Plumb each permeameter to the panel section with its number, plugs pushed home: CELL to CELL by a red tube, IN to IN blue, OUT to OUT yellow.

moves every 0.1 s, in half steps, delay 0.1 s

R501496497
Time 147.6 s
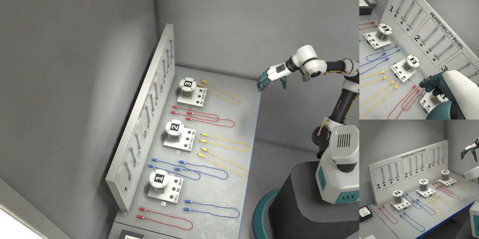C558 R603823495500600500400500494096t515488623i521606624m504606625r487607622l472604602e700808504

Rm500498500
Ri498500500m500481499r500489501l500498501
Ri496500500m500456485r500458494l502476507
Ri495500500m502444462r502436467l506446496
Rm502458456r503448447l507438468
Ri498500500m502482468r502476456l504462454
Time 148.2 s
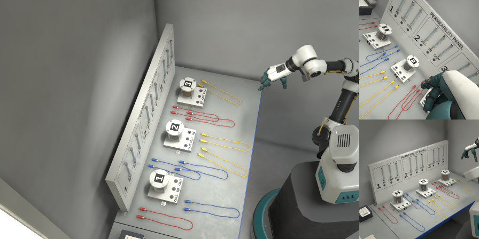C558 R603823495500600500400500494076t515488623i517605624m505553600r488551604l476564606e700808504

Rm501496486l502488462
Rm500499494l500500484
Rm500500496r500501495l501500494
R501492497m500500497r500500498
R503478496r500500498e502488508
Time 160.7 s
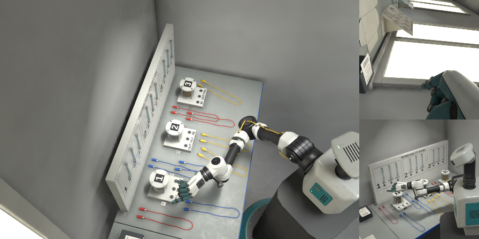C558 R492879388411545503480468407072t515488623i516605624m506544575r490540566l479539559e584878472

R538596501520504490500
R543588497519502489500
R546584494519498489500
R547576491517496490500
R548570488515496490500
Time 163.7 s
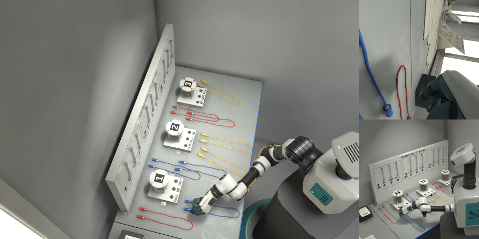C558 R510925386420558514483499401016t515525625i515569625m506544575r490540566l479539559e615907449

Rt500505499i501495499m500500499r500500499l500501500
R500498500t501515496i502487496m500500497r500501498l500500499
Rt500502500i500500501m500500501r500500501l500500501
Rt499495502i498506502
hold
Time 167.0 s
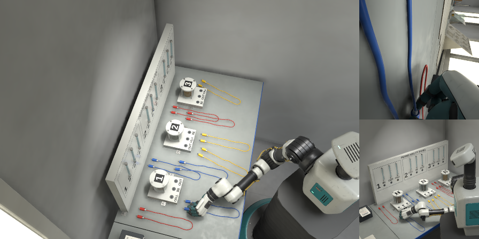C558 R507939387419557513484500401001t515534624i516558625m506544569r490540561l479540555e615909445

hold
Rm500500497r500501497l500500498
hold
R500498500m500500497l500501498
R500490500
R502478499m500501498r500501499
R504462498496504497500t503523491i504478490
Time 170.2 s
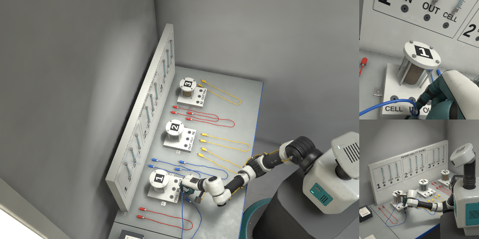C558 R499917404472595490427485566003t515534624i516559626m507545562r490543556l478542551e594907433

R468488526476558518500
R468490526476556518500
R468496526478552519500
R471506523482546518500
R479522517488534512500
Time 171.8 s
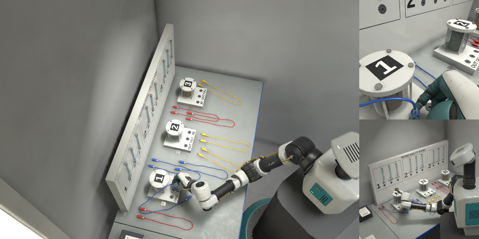C558 R487923413446584492483499599003t515534624i516559626m507545562r490543556l478542551e587905425

R508506498511498510500
R508510498i502485494
R504508498504500505500
R502506499
R503504501
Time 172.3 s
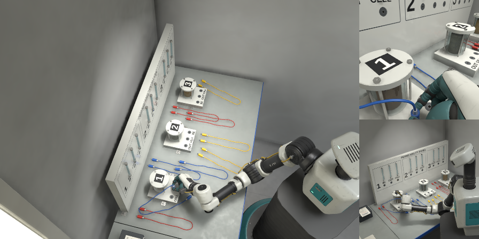C558 R487925413442582496482492598003t515534624i516558625m507545562r490543556l478542551e590906425

R503500501t500514496i502487496
R503500501
hold
R504502498
Rt500517494i503483493
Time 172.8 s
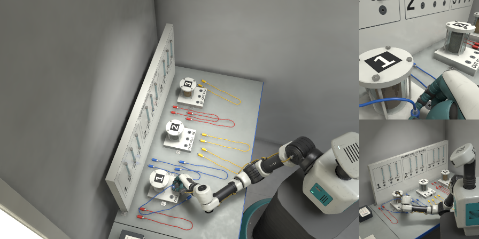C558 R488925413442581496482492598003t516534624i516558626m507545562r490543556l478542551e590906424

R502504499t501520493i504480492
R503504501t501523492i504477490
R503506501t502526490i504475488
R503506501t502528488i502472486
R503510501t502529487i503471485
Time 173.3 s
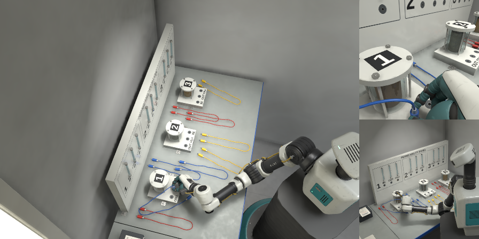C558 R488926413442581496482492598002t516535624i518558626m507545562r490543556l478542551e591907424

R503514501
R502518499
R502520499
R504524498
R504528498
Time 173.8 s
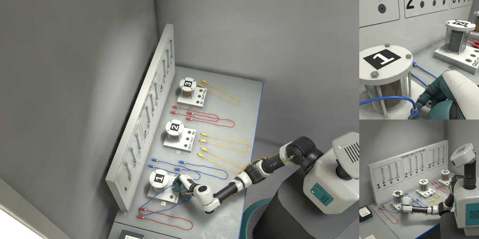C558 R488927413441581496482492598001t517535624i516558625m507545562r490543556l478542551e591907424

R504530498
R504530498
hold
hold
hold
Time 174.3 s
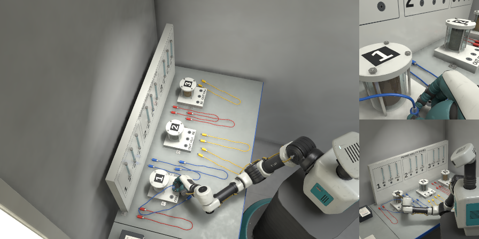C558 R488928413441580496482492598001t519536624i516558625m507545562r490543556l478542551e592907424

R503518496t500522491i504477490
R503516496t500508498i501492498
R503510496t500499500i500501500
R504504498t499496500i500503500
R504486498t499495500i500504499
R508472498t497491500i499508499m500499505r500498503l500499501
R515454499t497493500m500498507r500497504l501498505
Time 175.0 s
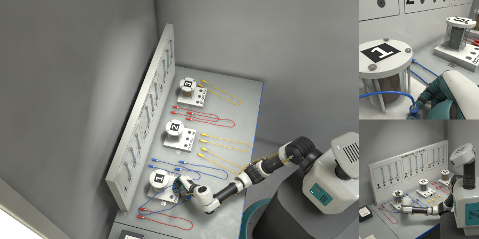C558 R488929413442582496482492598008t519531624i516563625m507545562r490543556l478542551e592907424

R521446501t497496500i499504500m500497506r500499505l500499504
R521450501m500500505r500499503l500499503
R516462501m500500505r500500502l500500502
R511478499m500501504r500500502
Rr500500502l501500502
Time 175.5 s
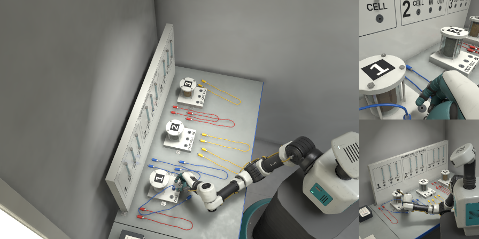C558 R492919413442581496482492598015t516526624i515569625m507543572r490540562l478540556e592907426

Rm499500502r500500502
Rr500500502l500500502
Rr500500502l500500502
R502488499500498500500t500502500i501497500r500500502
R504472498499492498500t501511498i502489498m500500498r500500499l501500499
R515456495499484494500t500504499i501496499m500501500r500500501l501500500
R536444487499472489500t500513496i501487496m500500498r500500498l501500498
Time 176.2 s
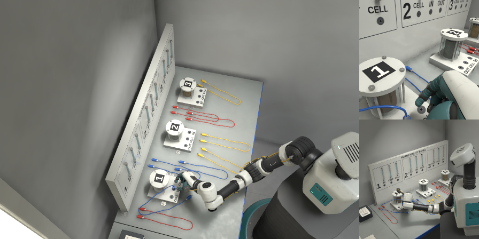C558 R492917413443582495480493598010t516529624i516565625m506543574r490541565l478540559e591907427

R558456479498462487500t499495501i499505501m500500501r500500501l500500501
R576482470498456486500t499494502r500500501
R573524472498458487500
R556558478499462489500i499503501
R532572487498470492500
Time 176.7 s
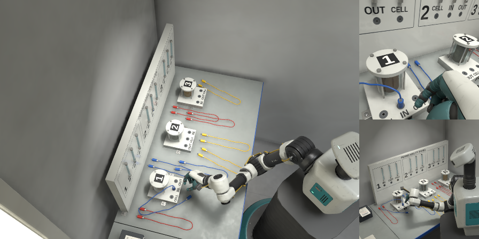C558 R505911407455587479453497588011t515529624i516565625m506543574r490540566l479539559e598907436

R514562493499480494500
R504540498498490496500
hold
hold
hold
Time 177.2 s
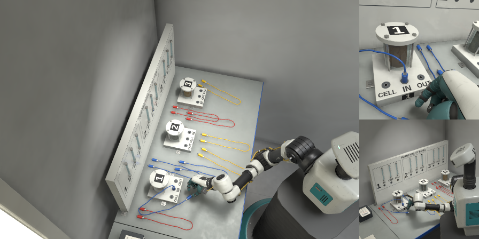C558 R510925406463588471439500580012t515527624i515566625m506543574r490541566l479539559e606908443

hold
R498510496
R494524492
R490542489501500502500
R488550488
R492550493
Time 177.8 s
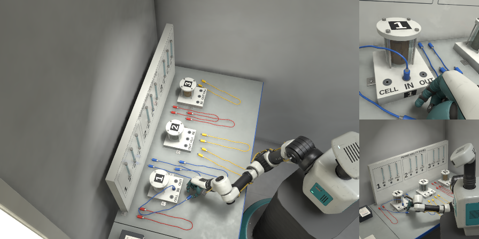C558 R508929405463588472440500580012t515527624i515566625m506543574r490541566l479539559e607909441

R496540495
R500528500
R502518499
hold
hold
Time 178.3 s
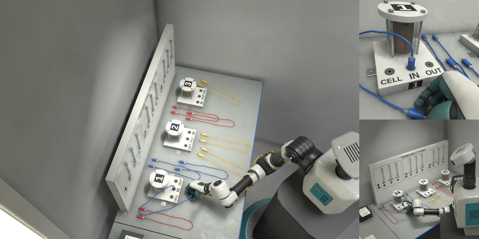C558 R507938404462588472439500580012t515528624i515566625m506543574r490541566l479539559e609910438

hold
Rt499505500i500495500
hold
Ri500495500
Rt499505500i501494500
Ri501494500
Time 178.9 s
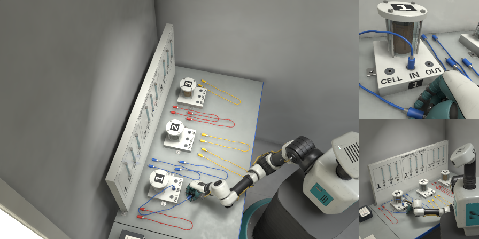C558 R507938404462588471439500580006t516531624i515562626m506543574r490541566l479539559e609910438

R502502499t499504500i501494500
Rt499505498i501494498
Rt500516494i502484493m500500498r500500498l500500498
Rt501526489i504475488m500500497r500500497
Rt502529487i505474487l501500497
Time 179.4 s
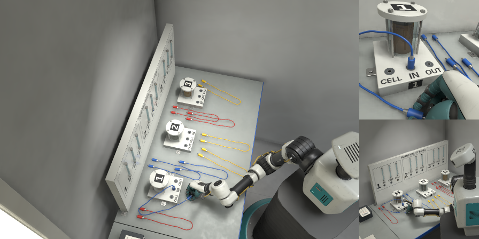C558 R507938404462588471439500580002t517533624i516558626m506543574r490541565l479540559e609910438

Rt502528488m500500497r500500497
Rm500500497r500500497l501501498
Rm500500497l500500498
Rm500500497r500500497l500500498
hold
Rm500500497r500501497l500501498
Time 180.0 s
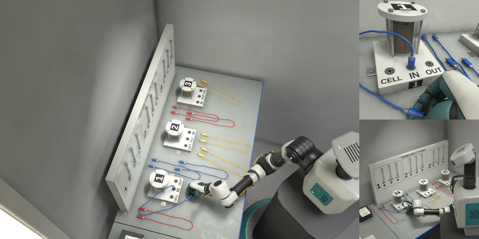C558 R507938404462588471439500580001t517535624i516557625m506544568r490540560l479540554e609910438

hold
Rm500500497r500501498l500501498
R502496499
R502488499m500501498r499501499l500501498
R504472498501496497500
R508454494502492495500t501520493i504481492m500501498r500501499
R519450489504482489500t500512496i502488496r500501499
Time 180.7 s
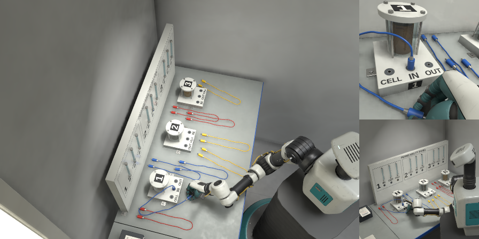C558 R507936404463588472439500579001t517535624i516557625m506545564r490542557l478542551e609910438

R532454483507468481500
R541464480509456473500
R544472477508448470500t502512496
R546480476508444470500t502515495i502484494
R549482477507440472500t502518494i503482493
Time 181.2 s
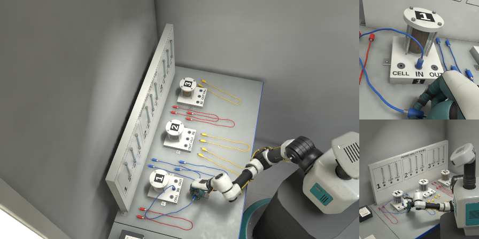C558 R515928400486594469421508560002t515534624i516558626m506545562r490543556l478542551e604907445

R550484478503440474500t503520492i504479491
R548484479501440475500t503523491i505477489
R546486480500440478500t503525490i505474488
R546488480497438479500t503527489i505473487
R545490483494436483500
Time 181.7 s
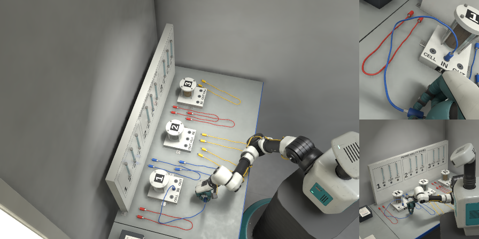C558 R528924395520594474405525517002t516535624i516558625m506545562r490543556l478542551e596896460

R543490484492436484500
R540494485489438486500
R537496484485438487500
R532498489482440491500
R528500489481440493500
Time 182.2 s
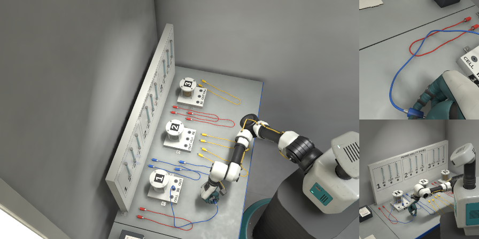C558 R539923393543589485413536465001t516535624i516558625m506545562r490543556l478542551e586874476

R522504491478444495500
R520508490476446496500t503523490i505477489
R515510495475450499500t502520492i504480491
R512510492474452501500t502518493i503482492
R508512494472454502500t501511497i502488496
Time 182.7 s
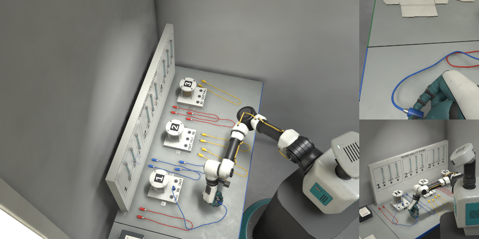C558 R545924391552585492441529425001t517535624i516558625m506545562r490543556l478542551e581866478

R505516496470456503500i500487495
R497520499470460503500i502487496
R487522502473464504500t501512496
R469522504478472504500
R449520509484482503500
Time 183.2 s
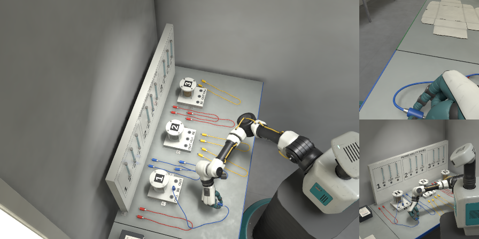C558 R545929391553584491470508405002t517534624i516558626m506545562r490543556l478542551e582874473

R432516515
R422514518
R418512519
R420510518t501513496i502486495
R429510519t501512496i502487495
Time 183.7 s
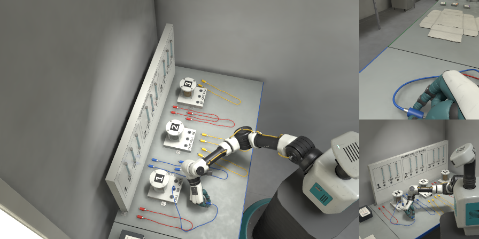C558 R529934394553584488478500402002t517534624i516559626m506545562r490543556l478542551e577884459

R443512514t501515495i503484494
R457514512501498502500t501518494i503482493
R470512508t502520492i504479491
R480510505t501513496i502487495
R488506503t501512496
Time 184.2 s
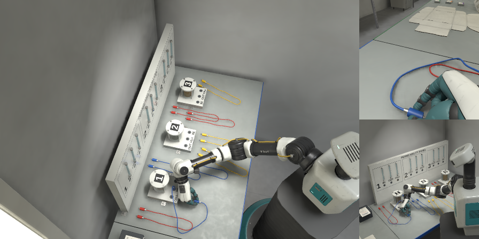C558 R515937398553584489479500402002t517535624i516558626m506545562r490543556l478542551e569886446

R495504503
Rt500513496i502486495
Rt500517494i503484494
Rt500519493i503481493
Rt501522491i504478491
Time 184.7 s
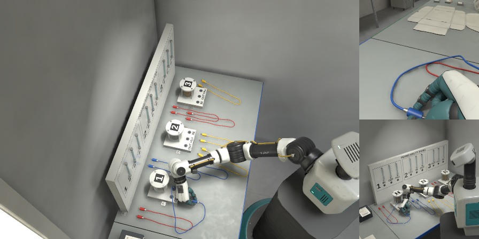C558 R513938398552584489479500402002t518534624i516558625m506545562r490543556l478542551e567885443

R503502501t501525490i505476489
R502496499500500500500t501527488i505474487
hold
hold
hold
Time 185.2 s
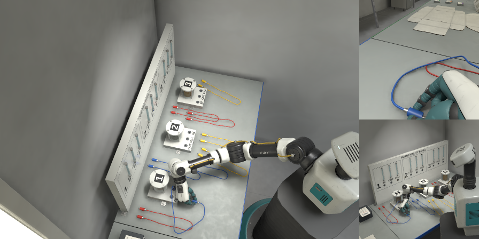C558 R513938398553584489479500402001t518535624i516558625m506545562r490543556l478542551e567885443

hold
Rt500521492i503478491
Rt500508497i501491497
Rt500499500i499501500
Rt501497500i496503499
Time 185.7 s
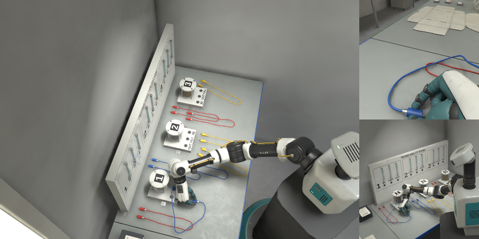C558 R513938398553584489479500402001t517535624i520558626m506545562r490543556l478542551e567885443

Rt501495500i499504499
Rt500491500i499509499m500500502r500498503l500499501
Rt499493500i499508500m500499507r500498506l501498505
Rt498496500i499505500m500499506r500499505l500498504
Rm500500506r500500503l501498504
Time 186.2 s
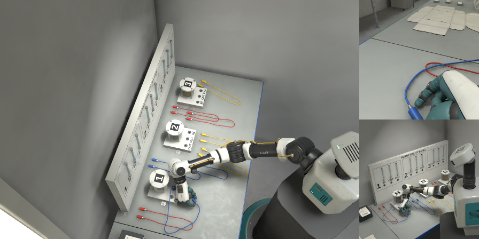C558 R513938398553584489479500402015t517526624i516567625m506545565r490541559l478541552e567885443

R501488502t499502500m500500507r500499505l500499505
R499476503t499509499i500494499m500500504r500499503l501500503
R497452504t500513498i501489498m500500498r500500499l500501499
R495434503t500512497i501489497m500500497l501501497
R495432503t499493501i499504501m500500502r500500502l500500502
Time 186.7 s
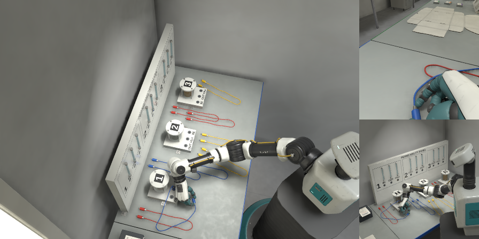C558 R512934398553584489479500402006t515532623i516564624m506544572r490540564l479539558e567884444

R496446500t499489502m500500502r500499503l501499503
R500470500m500500502r500500502
R502486499m500500502r500500501l500500501
hold
Rr500500501
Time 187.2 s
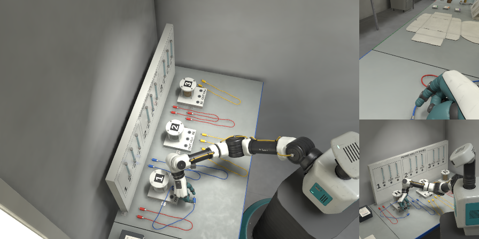C558 R511924399553584489479500402014t515526624i515567625m506544573r490540565l479539559e566881448

hold
B502502499
B509510494
B520521487
R503496492503502501500 B531533481
B539540477
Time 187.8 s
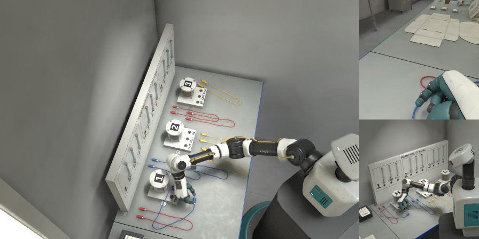C558 R511924396552584487477499403015t515525624i515568625m506544574r490540566l479539559e566881444

B542543476
B540541476
B534535480
B525526485
B514514491
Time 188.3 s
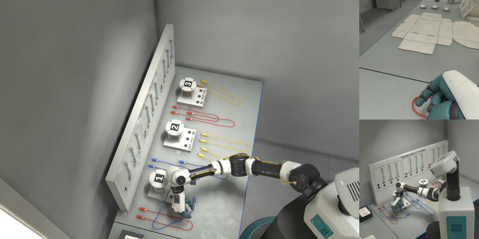C558 R508924378551585484468501405015t515525624i515568625m506544574r490540566l479539559e568881424

hold
hold
hold
hold
hold
